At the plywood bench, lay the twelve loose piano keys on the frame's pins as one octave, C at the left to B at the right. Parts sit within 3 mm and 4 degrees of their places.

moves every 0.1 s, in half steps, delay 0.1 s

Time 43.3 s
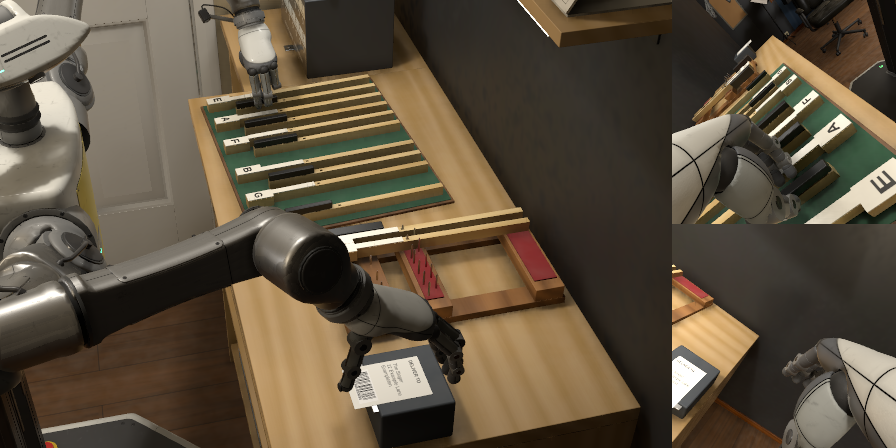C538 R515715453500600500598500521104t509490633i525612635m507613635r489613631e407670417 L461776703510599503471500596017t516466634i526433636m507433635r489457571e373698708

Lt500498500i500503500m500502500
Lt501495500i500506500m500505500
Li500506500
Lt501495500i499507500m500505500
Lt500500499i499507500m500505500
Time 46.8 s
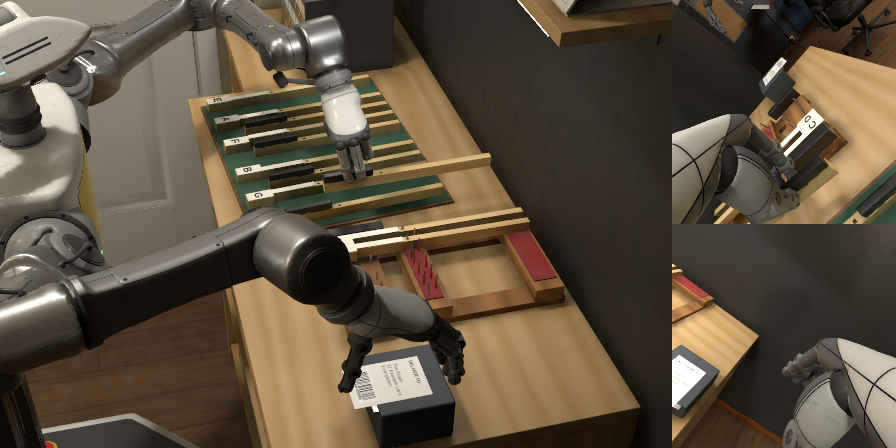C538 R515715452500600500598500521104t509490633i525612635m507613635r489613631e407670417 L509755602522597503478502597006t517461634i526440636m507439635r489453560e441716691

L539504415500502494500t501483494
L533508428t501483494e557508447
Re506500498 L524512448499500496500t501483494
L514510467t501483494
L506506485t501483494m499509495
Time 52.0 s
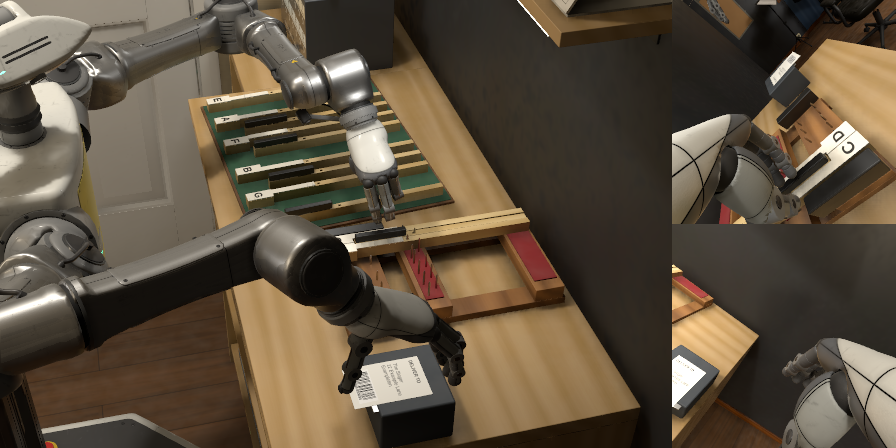C538 R515715452500600500598500521104t509490633i525612635m507613635r489613631e407670417 L515759591520598502474503596017t516466635i526433636m507433636r489457570e446719687

L454502601502496509500
L454504598502496509500
L453506599e420482548
L451508601e417480544
L451510601e411480540
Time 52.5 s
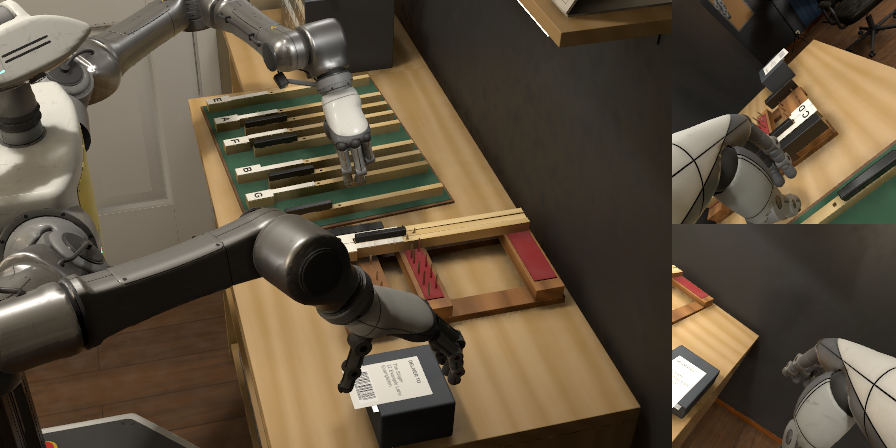C538 R515715452500600500598500521104t509490633i525612635m507613635r489613631e407670417 L503760618515599503471501596017t516466635i526433636m507433636r489457571e423714701

L451510601
L451508601
L451510601
L453512599
L453510599
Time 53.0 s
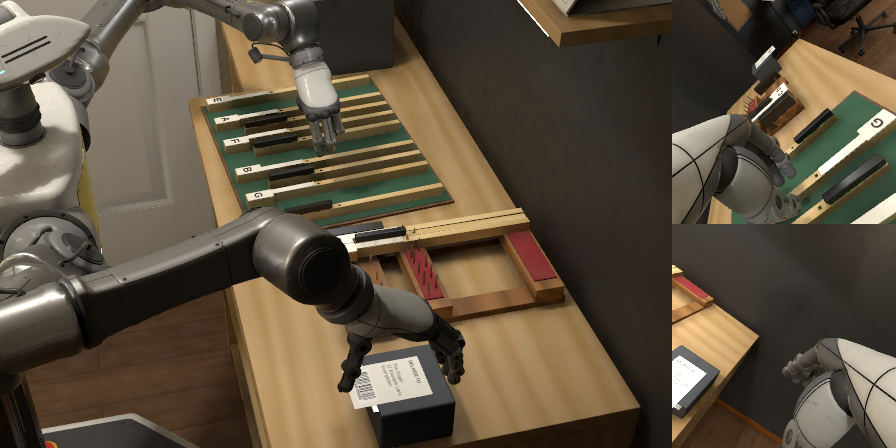C538 R515715453500600500598500521104t509490633i525612635m507613635r489613631e407670417 L490763645515599503471501596017t516466635i526433636m507433636r489457571e399709709

L453510599
L453510599
L451510601
L451510601
L453510599
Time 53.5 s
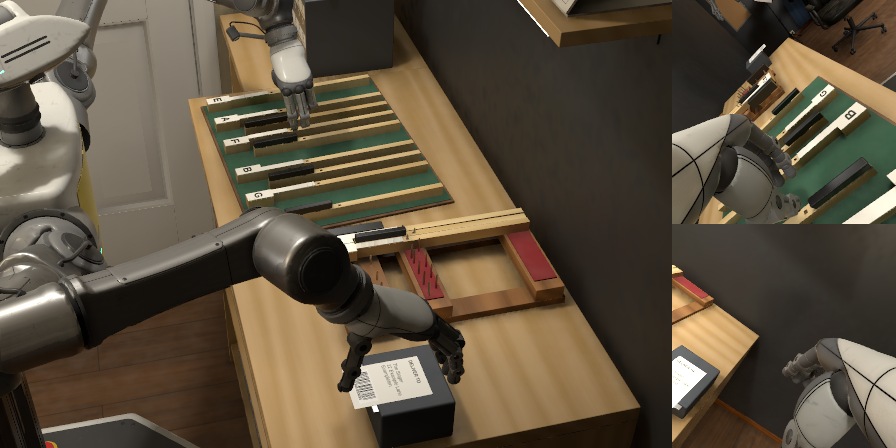C538 R515715453500600500598500521104t509490633i525612635m507613635r489613631e407670417 L478766672514599503471501596017t516466635i526433636m507433636r489457571e381702709

L454510598
L453510599
L453510599
L454510598
L458510590
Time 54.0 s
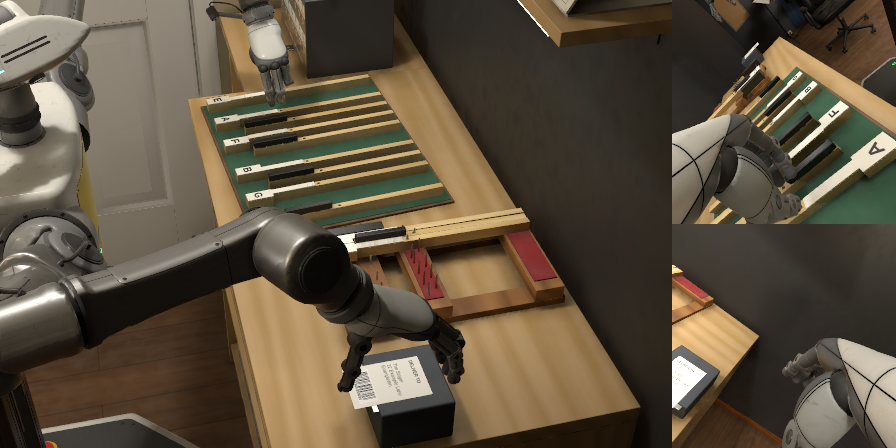C538 R515715453500600500598500521104t509490633i525612635m507613635r489613631e407670417 L466769700515599503471501596017t516466635i526433636m507433636r489457571e372697708

L466508568
L476506543
L488502520
hold
hold
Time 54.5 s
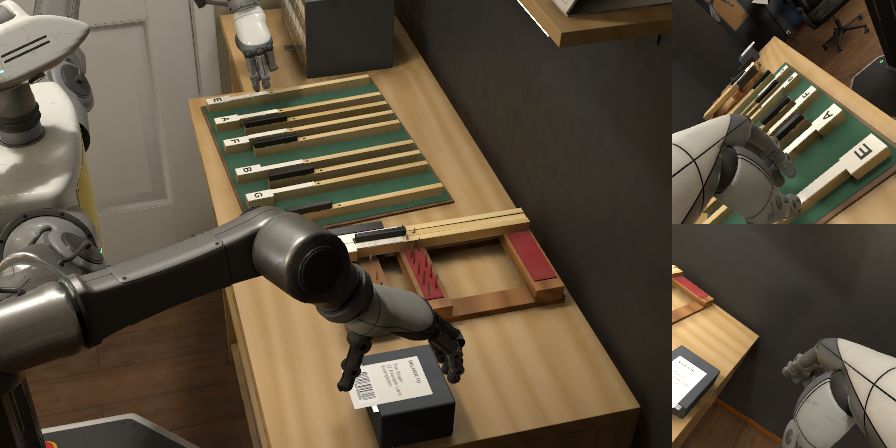C538 R515715453500600500598500521104t509490633i525612635m507613635r489613631e407670417 L460771713514599503471501596017t516466635i526433636m507433636r489457571e371697708

hold
hold
hold
L497498497
hold
hold
